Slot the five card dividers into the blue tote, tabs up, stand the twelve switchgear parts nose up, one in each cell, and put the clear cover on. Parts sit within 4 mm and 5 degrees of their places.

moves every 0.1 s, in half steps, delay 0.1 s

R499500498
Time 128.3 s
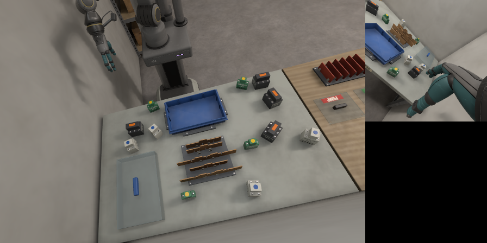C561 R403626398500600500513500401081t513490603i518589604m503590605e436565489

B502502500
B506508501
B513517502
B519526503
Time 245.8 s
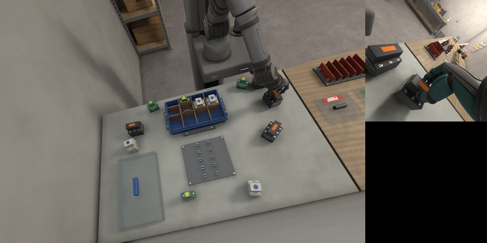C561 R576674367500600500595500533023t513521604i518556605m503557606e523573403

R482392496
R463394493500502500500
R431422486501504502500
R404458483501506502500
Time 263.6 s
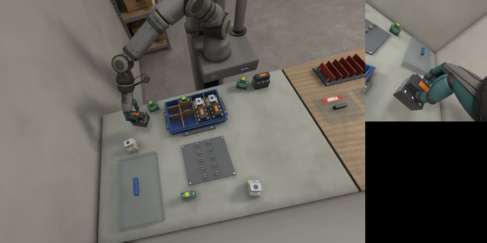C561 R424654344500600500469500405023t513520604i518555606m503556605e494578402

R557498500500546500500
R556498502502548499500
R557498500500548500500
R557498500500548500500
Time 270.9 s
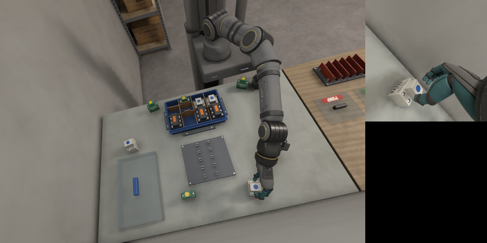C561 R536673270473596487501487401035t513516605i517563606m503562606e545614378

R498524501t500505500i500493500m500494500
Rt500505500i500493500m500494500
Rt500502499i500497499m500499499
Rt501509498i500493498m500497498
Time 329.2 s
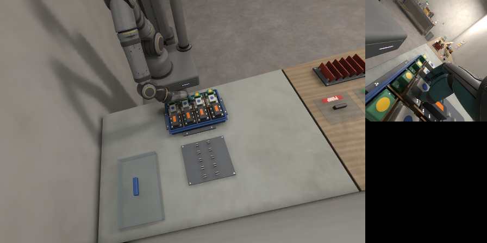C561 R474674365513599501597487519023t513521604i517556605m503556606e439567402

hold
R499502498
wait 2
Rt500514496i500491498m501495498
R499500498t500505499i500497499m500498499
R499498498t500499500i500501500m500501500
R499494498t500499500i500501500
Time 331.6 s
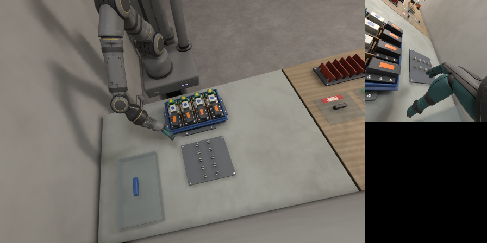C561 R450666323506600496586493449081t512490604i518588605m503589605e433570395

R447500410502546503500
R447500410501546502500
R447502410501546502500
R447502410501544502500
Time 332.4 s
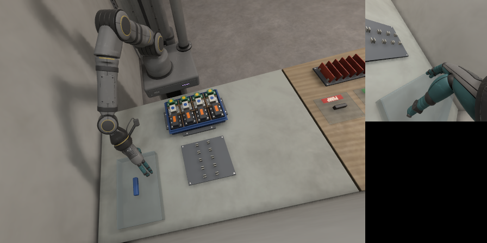C561 R432667293501600498549498413081t512490603i518588605m503589605e432579381

R448504412501544502500
R450508415503542500500
R461520432503534500500
R473528453501524502500
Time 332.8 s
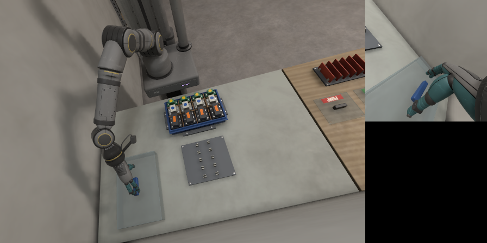C561 R423668279500600500525500403081t512490603i518588605m503589605e434587372

R485526476
R493514490498506501500
hold
hold
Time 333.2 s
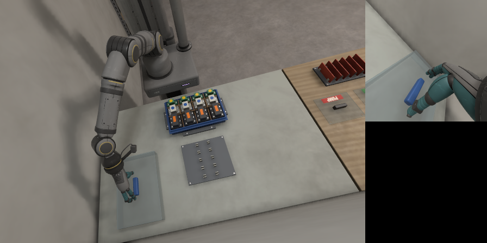C561 R421671274500600500517500401081t512490603i518588605m503589605e435593368

hold
R500512500t500502501i500497501m501497501
R502526499t500504501i500495501m501494500
R502536499500502500500t500505501
R500534500i500496500m500496500
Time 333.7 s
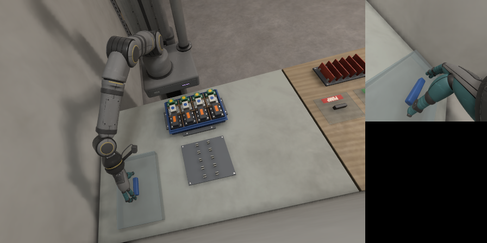C561 R421673274500600500517500401081t512492604i518585605m504586605e435593367

R500524500t500504500i500497499m500495500
Ri500497499m500495500
Rt500498500i500496500m500495500
Rt500496499i500494500m500495500
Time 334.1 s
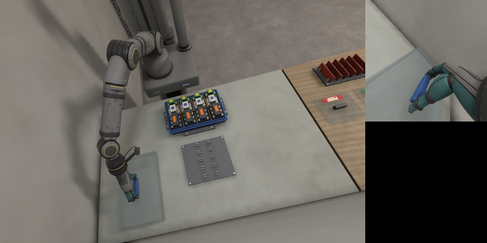C561 R421678274500600500516500401071t512497605i518580605m504580605e434595366

Ri500494500m500499500
Rt500503501i500498500
Rt501511502i500496501m500498500
Rt501518502i500492501m500496500
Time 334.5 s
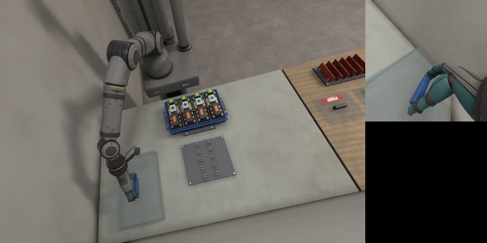C561 R421678274500600500516500401071t512493604i518575605m504577605e434595366

Rt501518502i500489501m500495500
R500496500t500515501i500487500m500494500
R500482500
R500460500
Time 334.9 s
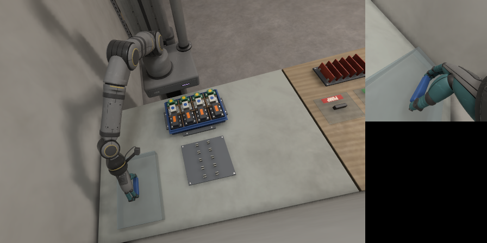C561 R421678274500600500516500401066t513498605i518576606m504577605e434595366

R500428500
R504402505500498500500
R511390519500490500500
R525394534500482500500
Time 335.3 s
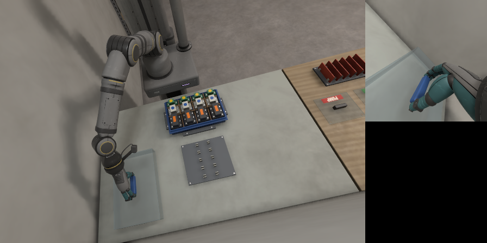C561 R421669274500600500516500401066t513498605i518575606m504576605e436591369

R538422556500470500500
R552456571500462500500
R557482582502458499500
R560494585502456499500
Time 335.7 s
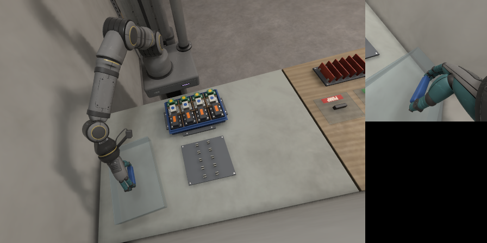C561 R427655282500600499530499405066t512498605i518575606m504576605e437582377

R562496586502454499500
R562498586500454500500
R562498586500454500500
R562500586500454500500
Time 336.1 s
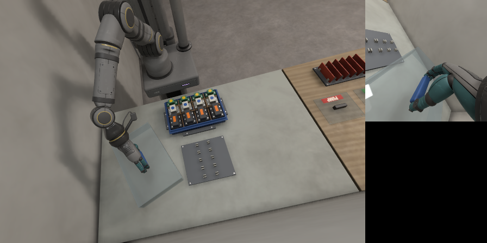C561 R437654296500600499554500416066t512498605i518575606m504576605e436575386

R562500586503454500500
R564498585503454500500
R562498586502454499500
R562498586502454499500
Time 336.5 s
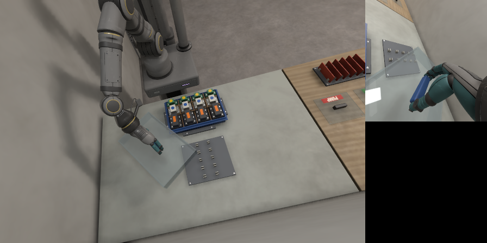C561 R447654311499600500574500433066t512498605i518575606m504576605e437570394

R562498586502456499500
R561498584500456500500
R561498584500456500500
R561498584502454499500
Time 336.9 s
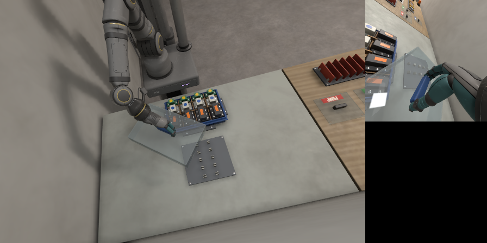C561 R458654325500600499589500454066t512498605i518575606m504576605e439567402

R561498584502454499500
R562498586502454499500
R561498584500456500500
R561498584501456502500
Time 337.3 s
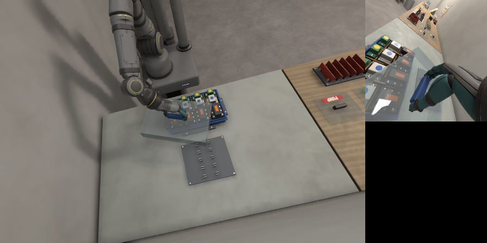C561 R468654339500600499598500479066t512498605i518575606m504576605e441565408

R561498584501456502500
R559500581502456499500
R548510569502462499500
R535518551502472499500
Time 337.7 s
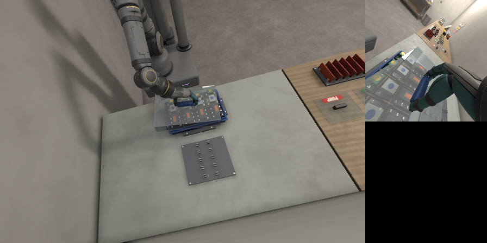C561 R479654354500600499600500505066t512498605i518575606m504576605e443564415

R521516529
hold
R502500503500498500500
hold
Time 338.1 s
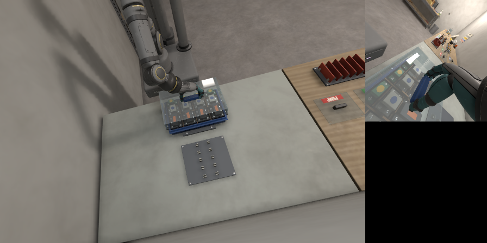C561 R483657361500600500599500517066t512498605i518575606m504576605e443564415

hold
hold
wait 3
R504508495504502499500
R509520491508504501500
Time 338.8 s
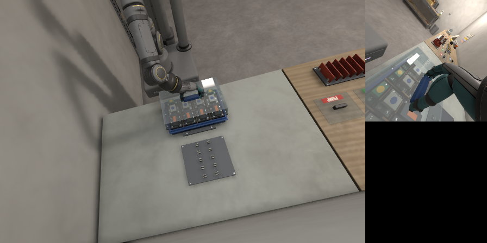C561 R483657361500600500598500517066t512498605i518575606m504576605e443564415

R510530490510504503500
R509532491508502504500
R504528495
R500524497
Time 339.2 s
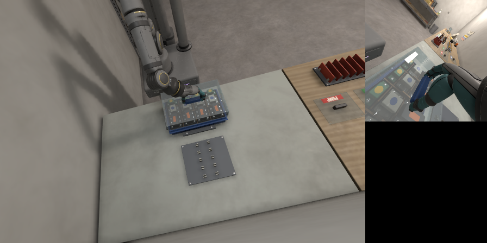C561 R485661360499600504599501515066t512498605i518575606m504576605e444565409

R496516501
R491510504
R492508506
R494510505
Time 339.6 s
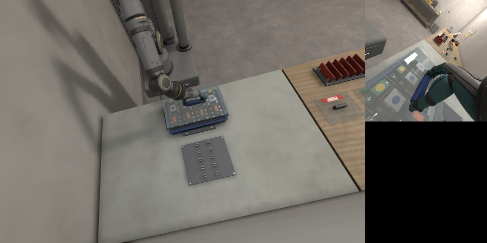C561 R485665360498600505599501516066t512498605i518575606m504576605e444566406

R497514502497500500500
R498516501495500496500
R498514501494500495500
R498512501495500496500
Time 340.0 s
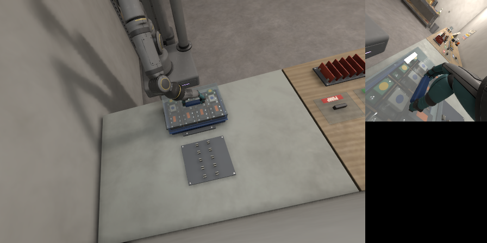C561 R484667360499600504599501516066t512498605i518575606m504576605e444566406

R497508500496500498500
Ri498488500
hold
hold
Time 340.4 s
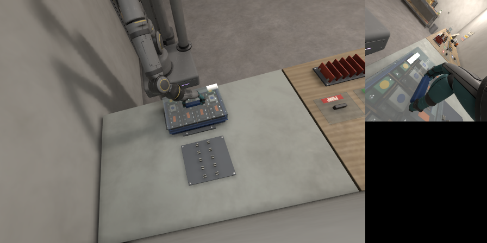C561 R484669361501600501599499516066t512498605i518575606m504576605e443566405

Rt501511501i500491500m500496500
R500500500t500504501i500497500m500499500
R500498500t500499500i500501500m500501500
R500494500t500499500i500501500
R500480500t500499500i500502500m500502500
R499462498t500498500i500502500m500503500
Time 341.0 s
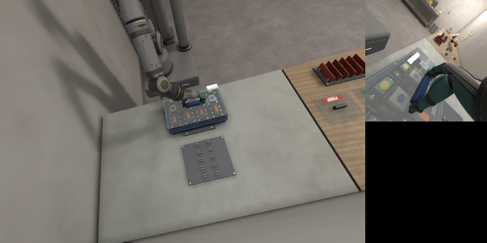C561 R484668361501600501599499516069t512495605i517577605m504578605e443566405

R499434498t500496499i500507500m500508500
R499416498t501496499i501511499m500511500
R497416500t501496499
R498430501
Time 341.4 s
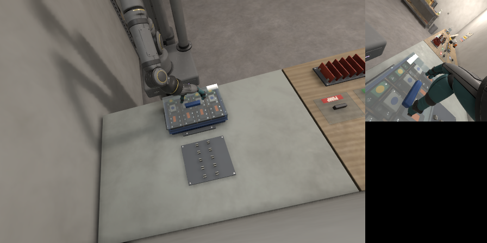C561 R484658361501600501599499516081t512491604i517587605m504587606e443565413

R499456498
R499478498
hold
hold
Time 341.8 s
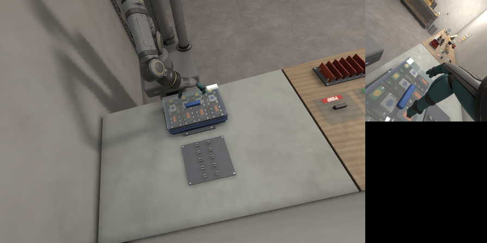C561 R484650361500600501599499516081t513490603i518589604m504589605e443564419

hold
hold
hold
hold
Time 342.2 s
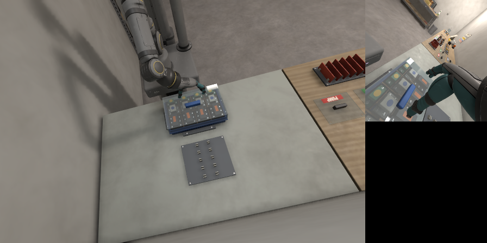C561 R484650361500600501599499516081t513490603i518589604m504589605e443564419

hold
hold
hold
hold
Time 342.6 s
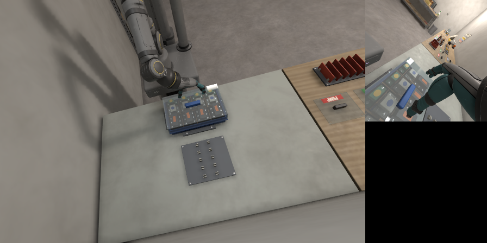C561 R484650361500600501599499516081t513490603i518589604m504589605e443564419

done
